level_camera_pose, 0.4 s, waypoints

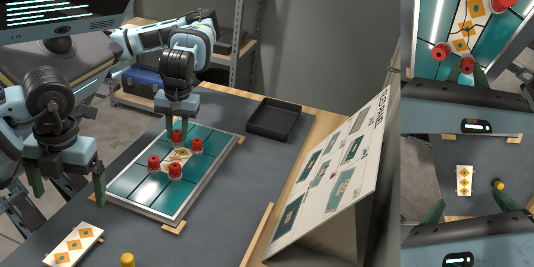R -221 499 533, 1 100 0, 98 -1 -18, 110. L -41 597 888, 0 100 0, -98 0 22, 29. Base. Camera 666, 2 55 83, 100 -4 0
R445625383501600500598499482110 L490649472500600500402500522029 B500500500

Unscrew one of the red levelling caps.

L490649472500600500427500432000
